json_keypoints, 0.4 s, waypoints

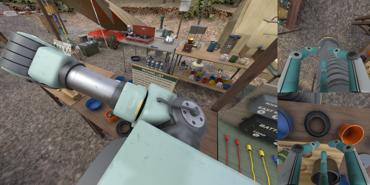R 335 -305 124, 0 0 -100, 90 -43 0, 27, tips 0 -22 147, 19 11 146, -19 11 146. L 353 331 383, 0 0 -100, 86 -50 0, 40, tips 0 28 147, 24 -14 147, -24 -14 147. Base. Head -59 45. Camera 67 -68 674, 36 -61 -71, -86 -51 0
{"right": {"points": [335.4, -304.3, 243.7, 314.0, -294.7, 123.6, 356.9, -315.0, 123.8], "thumb": [0.0, -21.6, 146.7], "index": [19.1, 11.1, 146.5], "middle": [-18.6, 10.7, 146.1]}, "left": {"points": [353.6, 331.1, 503.3, 379.2, 316.1, 383.3, 327.5, 346.2, 383.4], "thumb": [0.0, 27.9, 146.7], "index": [24.3, -13.8, 146.5], "middle": [-24.3, -13.8, 146.7]}, "base": [0.0, 0.0, 0.000], "head": [-1.030, 0.787]}

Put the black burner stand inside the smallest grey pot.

{"right": {"points": [323.3, -300.8, 209.8, 311.7, -280.3, 89.7, 335.1, -321.8, 89.9], "thumb": [0.0, -21.8, 146.8], "index": [19.3, 11.4, 146.6], "middle": [-18.9, 10.8, 146.2]}, "left": {"points": [353.7, 331.2, 502.9, 379.4, 316.0, 382.8, 327.2, 346.3, 383.0], "thumb": [0.0, 27.5, 146.7], "index": [24.3, -14.3, 147.1], "middle": [-24.5, -14.0, 147.1]}, "base": [0.1, 0.1, 0.000]}
